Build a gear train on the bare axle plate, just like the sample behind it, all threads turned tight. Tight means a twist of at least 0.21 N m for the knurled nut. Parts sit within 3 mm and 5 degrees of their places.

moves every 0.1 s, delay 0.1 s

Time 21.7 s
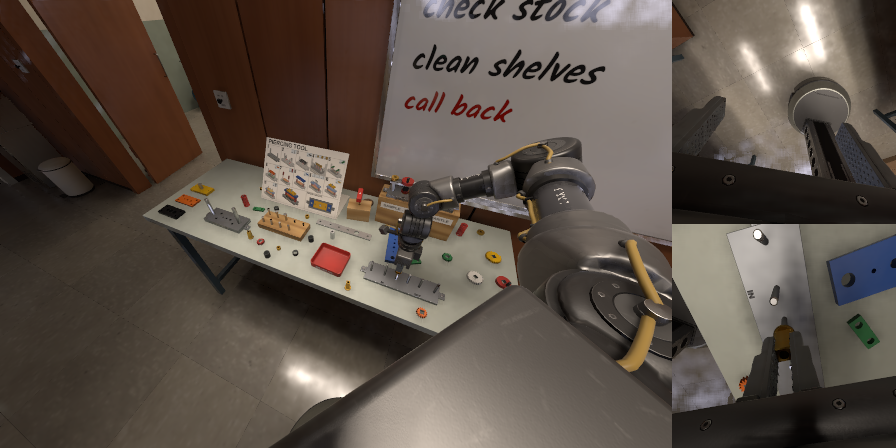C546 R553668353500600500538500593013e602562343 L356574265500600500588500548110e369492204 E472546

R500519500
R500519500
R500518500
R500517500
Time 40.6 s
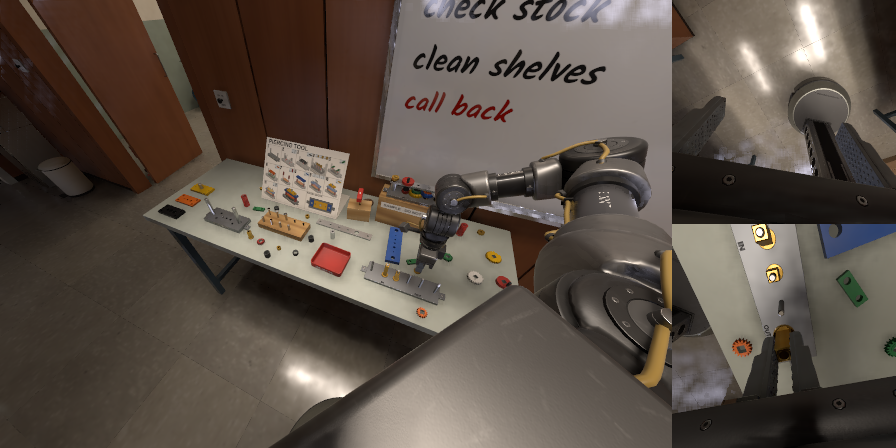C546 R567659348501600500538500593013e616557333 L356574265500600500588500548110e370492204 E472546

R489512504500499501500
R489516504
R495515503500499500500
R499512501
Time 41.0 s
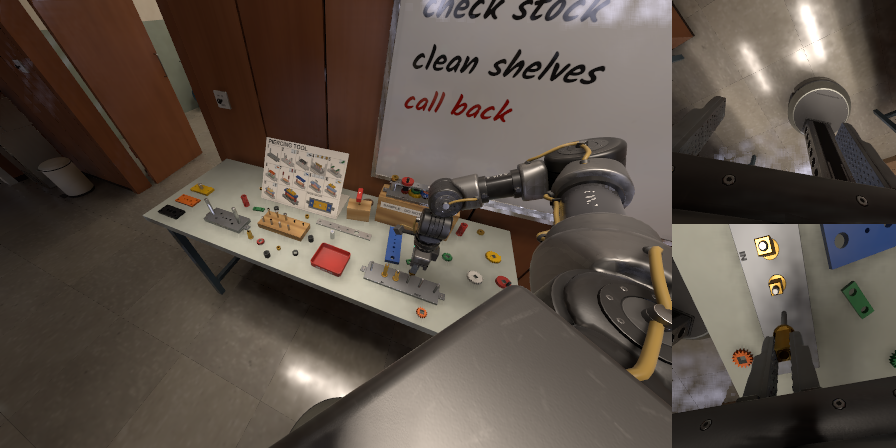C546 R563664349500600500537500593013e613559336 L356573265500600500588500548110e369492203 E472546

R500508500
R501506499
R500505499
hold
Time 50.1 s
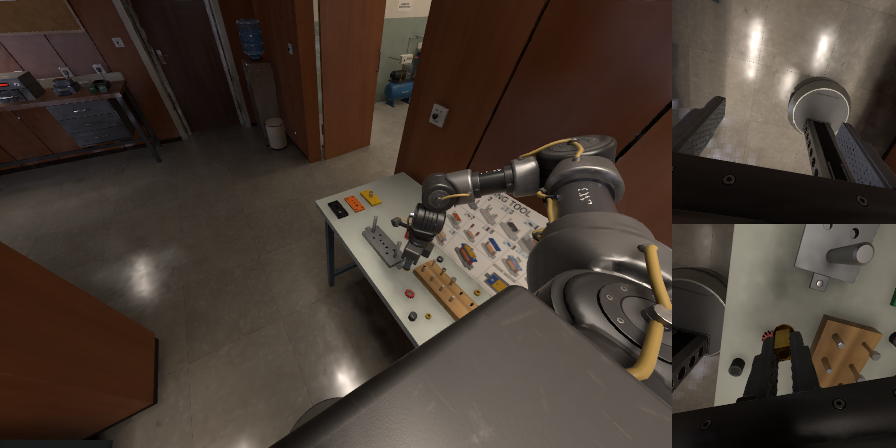C546 R560659352499600500552500586013e610559338 L356574265500600500588500548110e369493204 E472546

R506492495500484499500
R503499498500492500500
hold
hold
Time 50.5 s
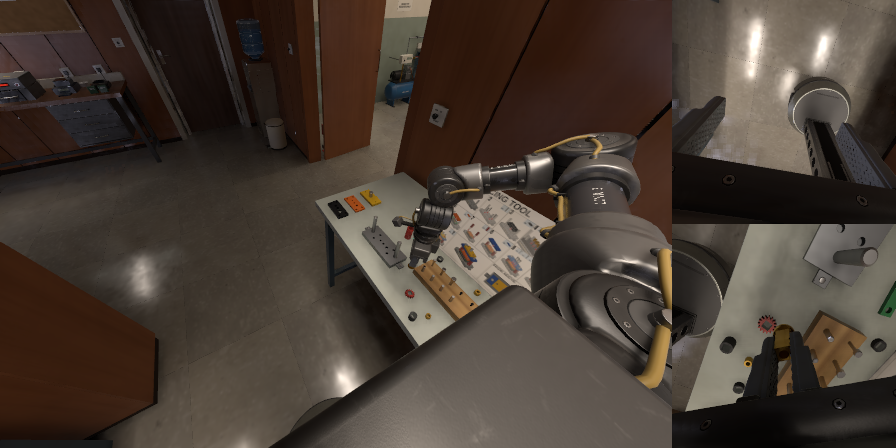C546 R561655350500600500536500593013e613557336 L356574264500600500588500548110e369493203 E472546

hold
hold
B495500494
B487500483
B477501470
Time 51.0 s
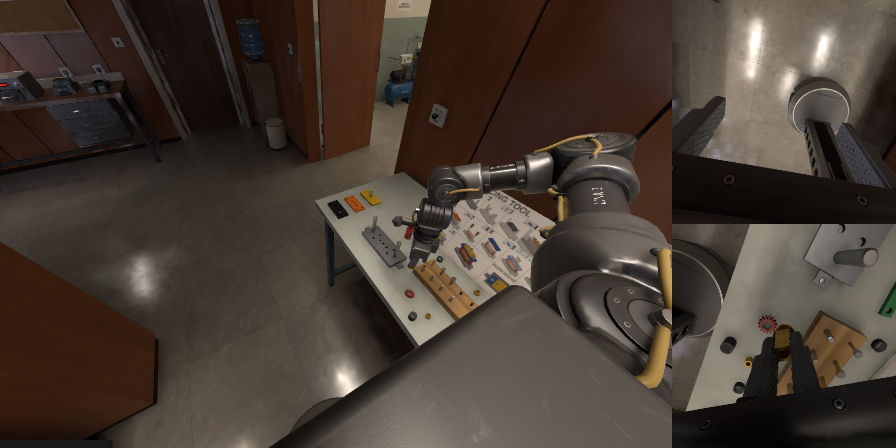C546 R562655350500600500536500593013e615556333 L356574264500600500588500548110e370493203 E472546

R504499497 L504497497 B467501460
R505499496 L505497497 B459502451
B452502442
L501499498 B446503433
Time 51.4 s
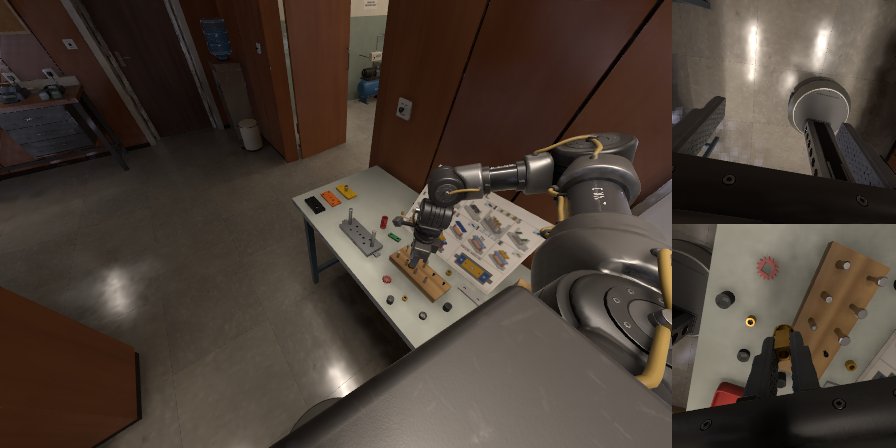C546 R562655350500600500536500593013e617557330 L356574265500600500588500548110e370493204 E472546

R500499499 B441504427
L500500499 B438504421
B436504420
B437504421
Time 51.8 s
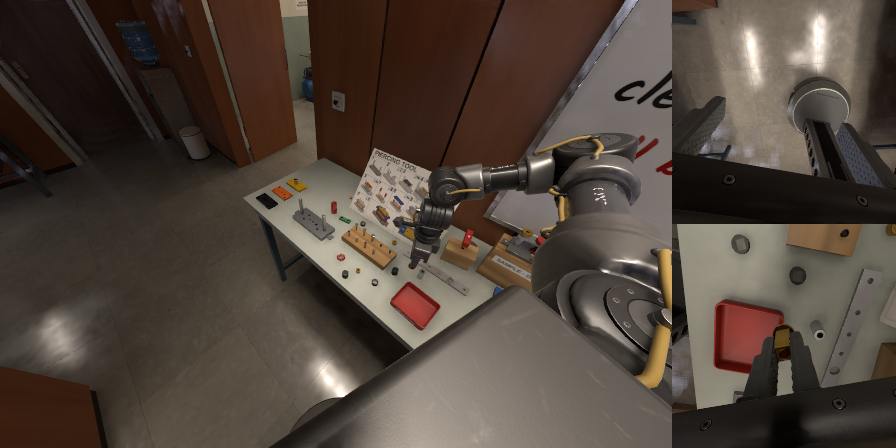C546 R562655350500600500536500593013e614557335 L357574265500600500588500548110e370492203 E472546

B439504422
B442504425
B448504433
B454503442
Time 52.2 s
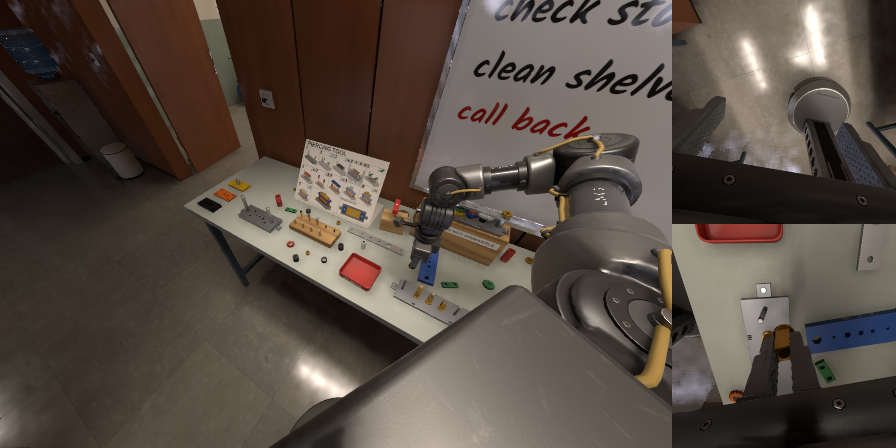C546 R561655350499600500536500593013e612557336 L356574265500600500588500548110e368493204 E472546

B460502451
L498501500 B469502463
R497500501 L497501500 B478501473
B488501486
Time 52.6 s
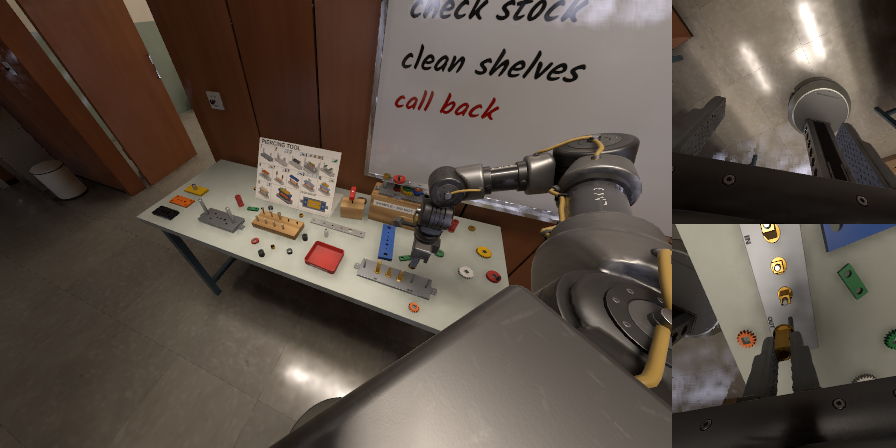C546 R561655350499600500536500593013e612557336 L356574265500600500588500548110e369493205 E472546

R496500503 L496502501
hold
hold
hold
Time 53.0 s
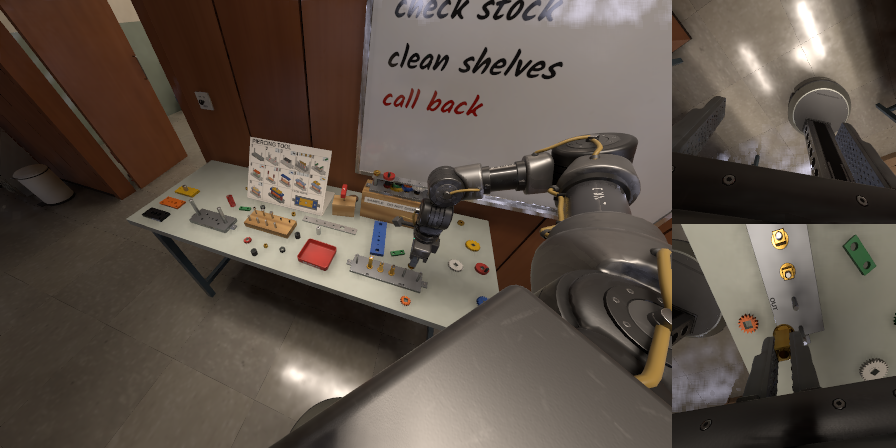C546 R561655350500600500536500593013e613557336 L356574264500600500588500548110e369493203 E472546

hold
hold
hold
hold
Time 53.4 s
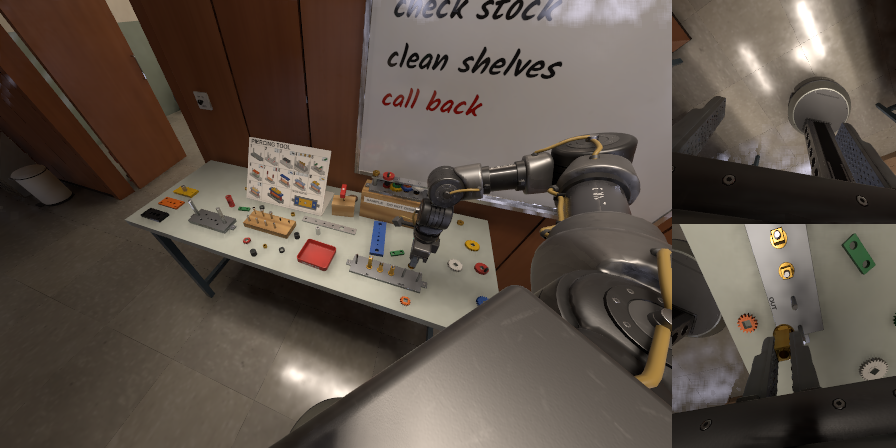C546 R561655350500600500536500593013e612557336 L356574264500600500588500548110e369493204 E472546

hold
hold
hold
R504502506500498500500
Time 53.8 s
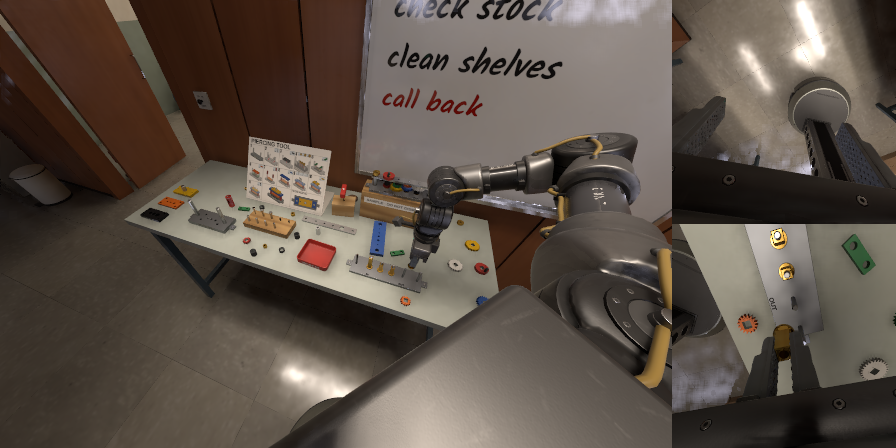C546 R562655350500600500536500593013e613557336 L356574264500600500588500548110e370493203 E472546

R507504512500497500500
R506508512
R503511507500499500500
R501509502
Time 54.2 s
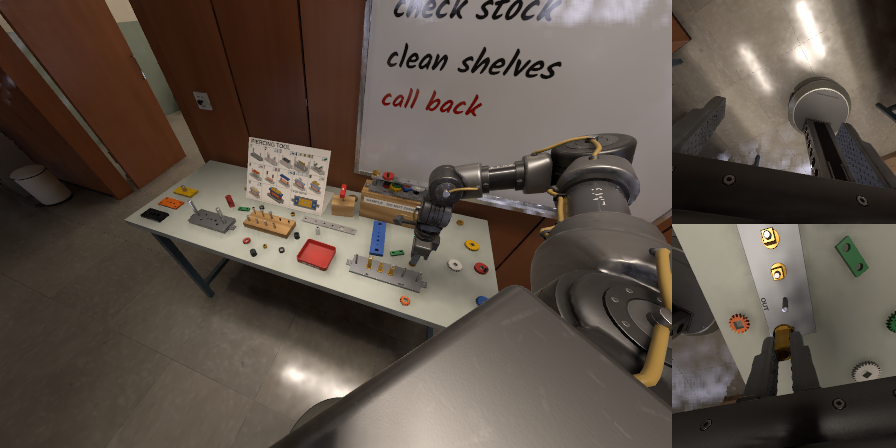C546 R563657354500600499533501594013e612558336 L356574264500600500588500548110e369493203 E472546

hold
hold
hold
hold
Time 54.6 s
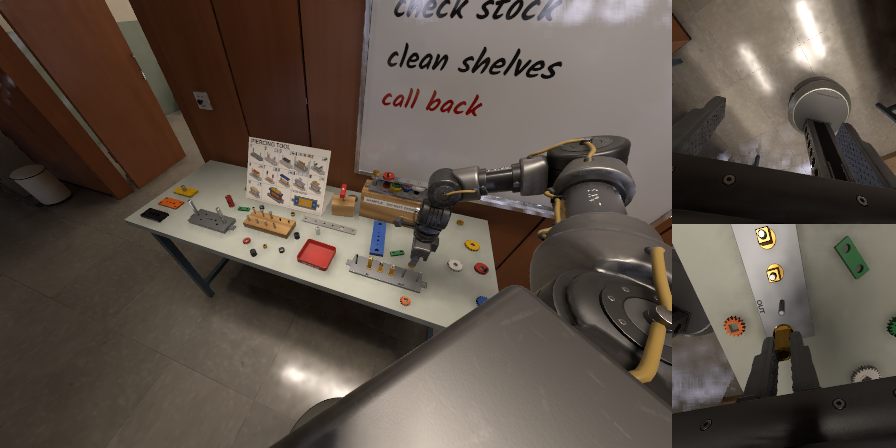C546 R563659354500600500533500594013e612558336 L356574264500600500588500548110e369493203 E472546

R493506503
R488512504
R489516503
R495515502
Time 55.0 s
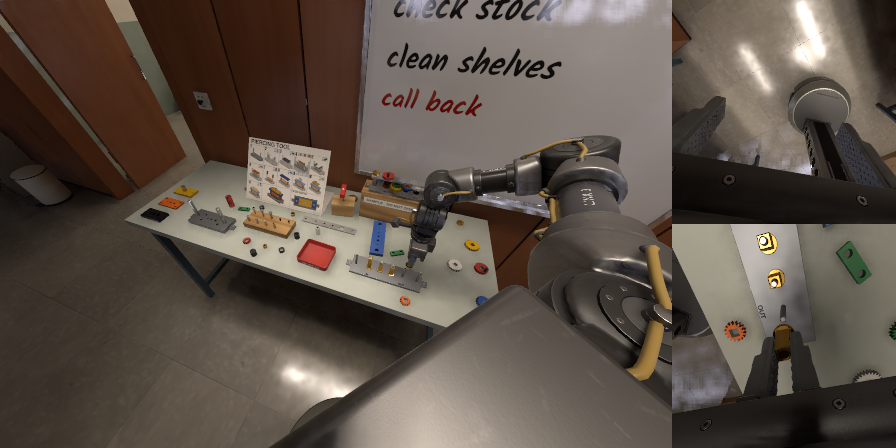C546 R561661355500600499533501594013e609559338 L356574264500600500588500548110e369493204 E472546

R499512500
R501508499
R501506499
R500505500
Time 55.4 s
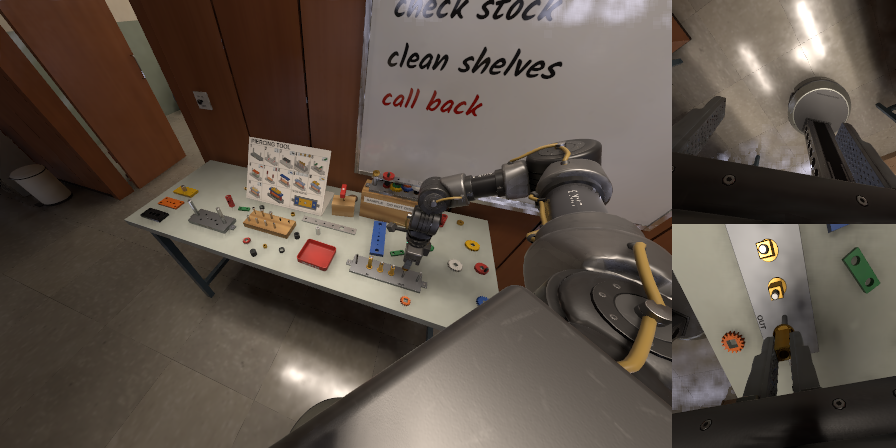C546 R560667355500600500533501594013e607562339 L356574264500600500588500548110e369493203 E472546

hold
hold
hold
hold
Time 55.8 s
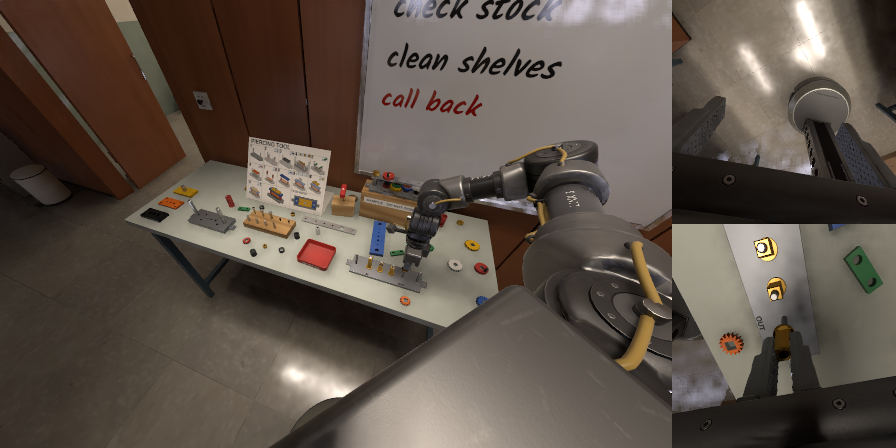C546 R560668355500600500533500594013e607562340 L356574264500600500588500548110e369493203 E472546

R500507500
R500514500
R500519500
R500519500
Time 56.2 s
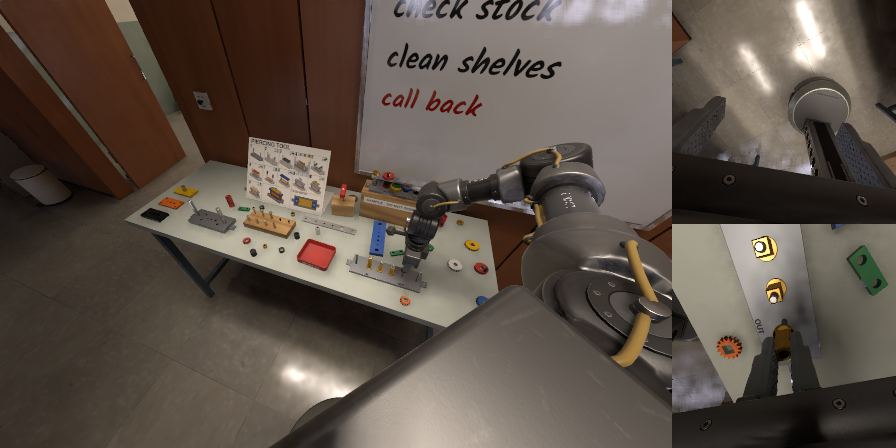C546 R560672355500600499533501594013e606564340 L356574264500600500588500548110e369493204 E472546

R500518500
R500517500
R500513500
R499509500
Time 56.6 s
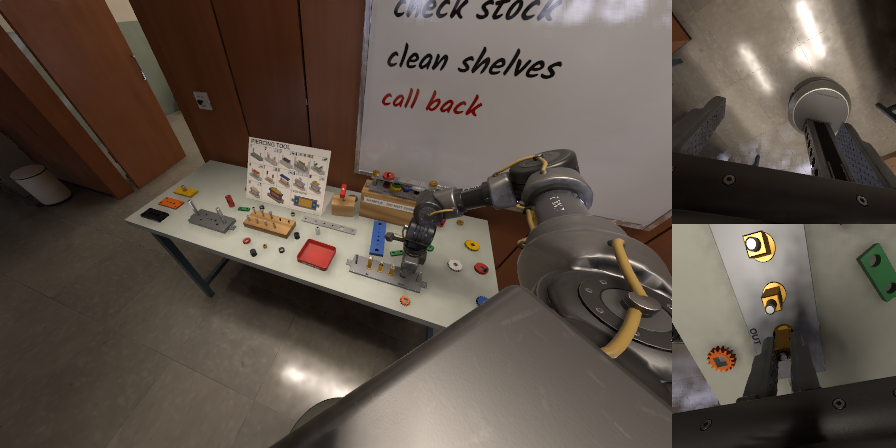C546 R560679355500600499533501594013e604568341 L356574264500600500588500548110e369493203 E472546

hold
hold
hold
R501499499501500501500
R501499499501500502500
